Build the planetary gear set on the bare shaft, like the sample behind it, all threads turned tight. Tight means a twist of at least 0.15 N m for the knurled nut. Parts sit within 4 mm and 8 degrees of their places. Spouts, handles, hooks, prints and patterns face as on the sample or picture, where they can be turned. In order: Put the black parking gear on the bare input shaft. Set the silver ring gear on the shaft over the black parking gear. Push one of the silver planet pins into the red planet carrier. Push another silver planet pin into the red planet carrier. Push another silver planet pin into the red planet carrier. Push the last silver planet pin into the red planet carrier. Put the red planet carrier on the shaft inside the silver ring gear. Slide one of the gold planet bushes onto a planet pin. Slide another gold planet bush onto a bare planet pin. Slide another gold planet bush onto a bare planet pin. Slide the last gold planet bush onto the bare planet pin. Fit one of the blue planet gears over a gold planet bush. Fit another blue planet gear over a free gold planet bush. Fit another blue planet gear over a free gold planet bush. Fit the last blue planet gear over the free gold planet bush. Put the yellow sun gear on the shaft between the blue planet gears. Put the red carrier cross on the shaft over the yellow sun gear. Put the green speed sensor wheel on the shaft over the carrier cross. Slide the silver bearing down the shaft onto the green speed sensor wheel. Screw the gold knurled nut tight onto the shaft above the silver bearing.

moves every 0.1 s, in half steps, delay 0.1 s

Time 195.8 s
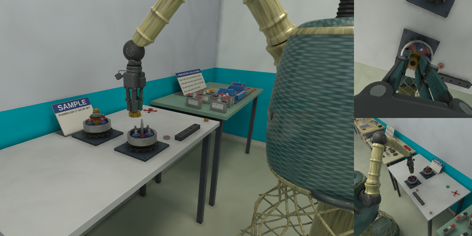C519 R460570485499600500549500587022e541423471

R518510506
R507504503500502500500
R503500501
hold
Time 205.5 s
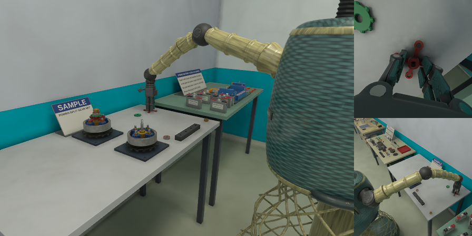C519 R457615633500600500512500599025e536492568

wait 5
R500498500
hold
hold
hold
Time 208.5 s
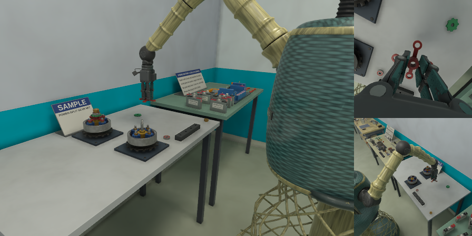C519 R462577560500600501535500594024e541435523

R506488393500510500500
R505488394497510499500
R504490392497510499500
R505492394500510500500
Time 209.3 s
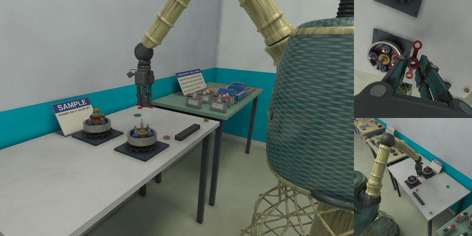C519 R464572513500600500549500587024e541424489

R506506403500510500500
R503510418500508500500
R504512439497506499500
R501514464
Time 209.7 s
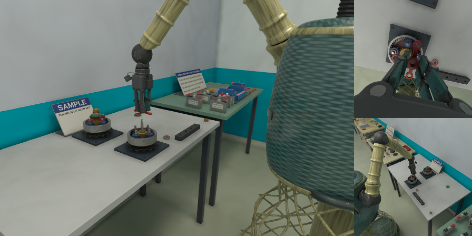C519 R465574492500600501554499584024e541424473

R501512483
R500506493500500500500
hold
hold
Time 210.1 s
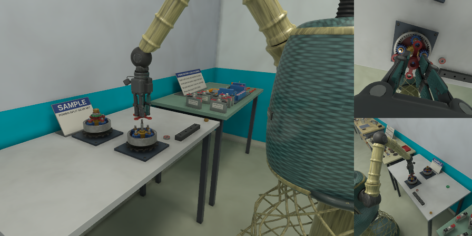C519 R466576487500600500556500583024e540424471

R500500500
hold
hold
hold
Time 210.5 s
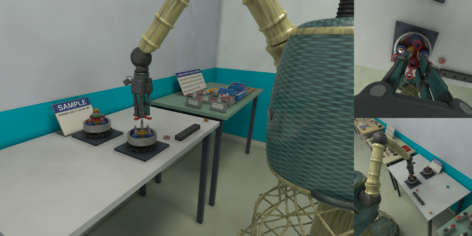C519 R466577487500600500556500583024e539425471

R500500500
hold
hold
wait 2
R500502500
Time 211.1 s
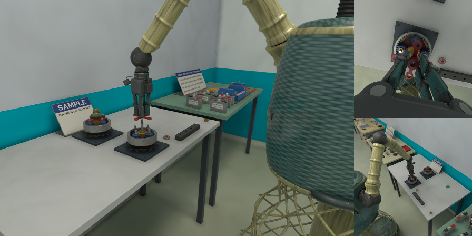C519 R466577487500600500556500583024e539425471

R500508500501502502500
R499510498
R499510498
R500510500
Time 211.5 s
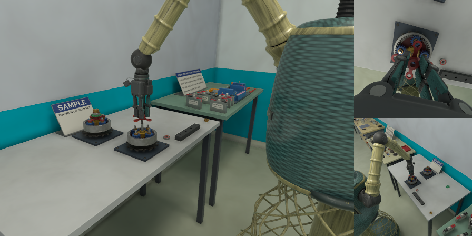C519 R465578487500600501556500583024e538425470

R500510500
R502508499
R502510499
R502510499
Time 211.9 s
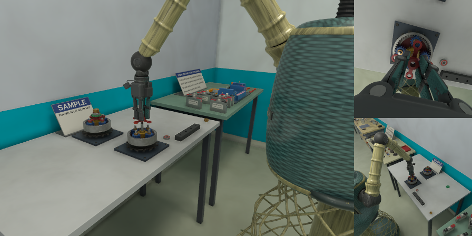C519 R466581487500600501556500583024e537427471

R500510500
R500510500
R500510500
R500510500
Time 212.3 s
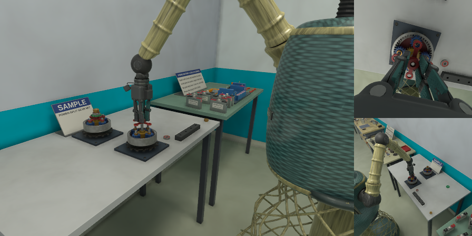C519 R466583487500600501556500583024e535428471

R500510500
R499510498
R501510497
R502510499
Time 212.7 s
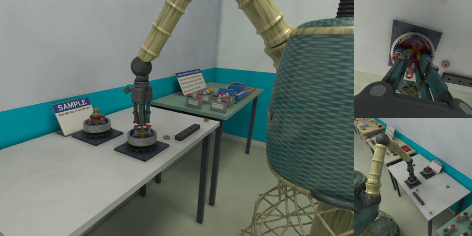C519 R465586487500600501556500583024e534429471

R502510499
R500510500
R500510500
R500510500
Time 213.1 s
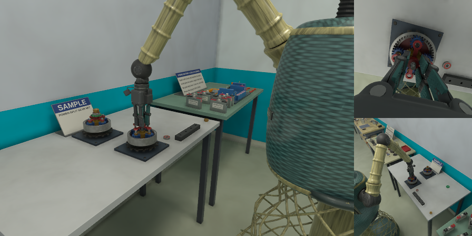C519 R465588487500600501556500583024e532431471

R502510499
R502510499
R500510500
R500508500
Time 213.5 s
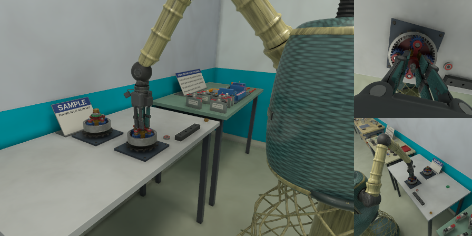C519 R466591487500600501556500583024e531432472

R500506500
R502504499
hold
hold
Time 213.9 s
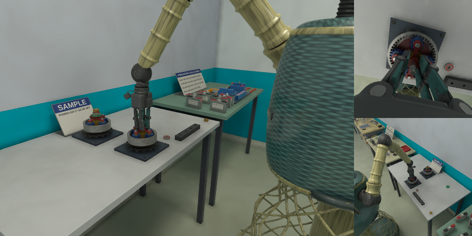C519 R466592487500600501556500583024e530433472

R499500498500500500510
R499500498500500500508
R500500500
hold
hold
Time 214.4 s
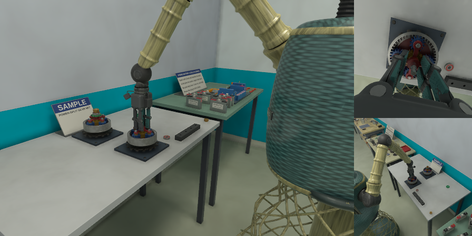C519 R465592487500600500556500583032e530433472

hold
R502490499
R502476499
R500456500
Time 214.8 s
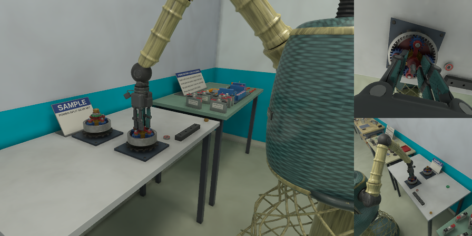C519 R466591487500600500556500583032e530433472

R500444500
R500446500
R500456504
R496468517
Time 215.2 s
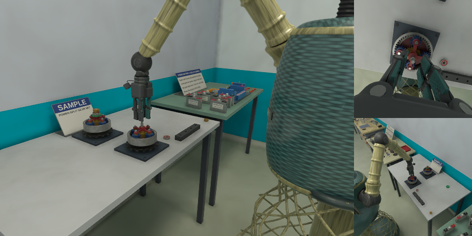C519 R466580487500600501556500583032e537427471

R493476530500498500527
R488482550500496500500
R484486569500494500500
R482494589500494500500
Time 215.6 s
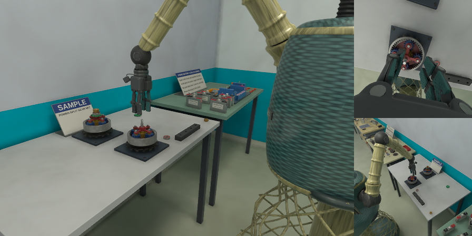C519 R463575495499600501555500584057e539424475

R480502601500494500500
R479508607500494500500
R476510606502492499500
R476512606503492501500
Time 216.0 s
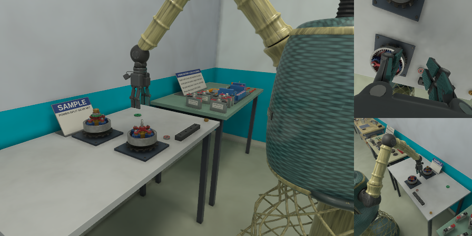C519 R459575517500600500551500586059e537428491

R478516605501492502500
R478520605500494500500
R478522605500494500500
R477524604501492502500
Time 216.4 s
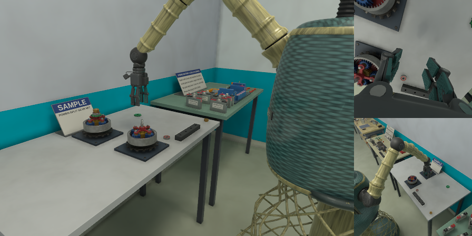C519 R454579541500600500546500589059e533435507

R479524603503492501500
R479526603503494501500
R478528601501494502500
R478532601501492502500
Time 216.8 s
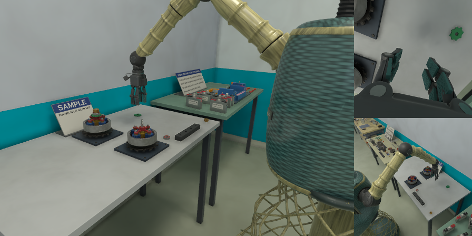C519 R449585564500600500541500591059e530445523

R479534600500492500500
R478536598501494502500
R479538595501494502500
R481544591501494502500
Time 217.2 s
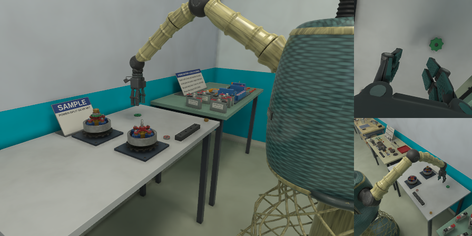C519 R444593586500600500536500593059e528459537

R482546584501494502500
R486546565
R489540542503496501500
R494530520
